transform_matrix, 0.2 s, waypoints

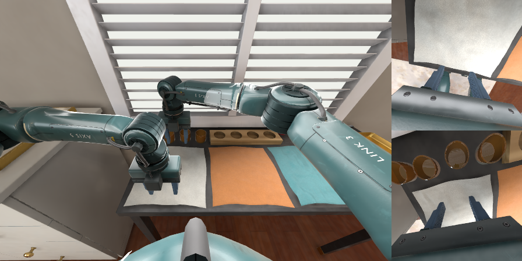R 501 73 82, 1 0 -100, 0 -100 0, 57. L 306 92 68, 0 0 -100, 0 -100 0, 58. Base. Head 0 38. Camera 116 0 431, 79 0 -62, 0 -100 0
right matrix: 1.000 -0.004 0.007 0.501 -0.004 -1.000 -0.005 0.073 0.007 0.005 -1.000 0.082; gripper: 0.057
left matrix: 1.000 0.000 0.000 0.306 0.000 -1.000 -0.004 0.092 0.000 0.004 -1.000 0.068; gripper: 0.058
base: 0.000 0.000 0.000
head: 0.000 0.664

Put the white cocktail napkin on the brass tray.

right matrix: 1.000 -0.005 0.005 0.501 -0.005 -1.000 -0.004 0.081 0.005 0.004 -1.000 0.063; gripper: 0.053
left matrix: 1.000 0.001 0.002 0.306 0.001 -1.000 -0.004 0.092 0.002 0.004 -1.000 0.057; gripper: 0.053
head: -0.003 0.665
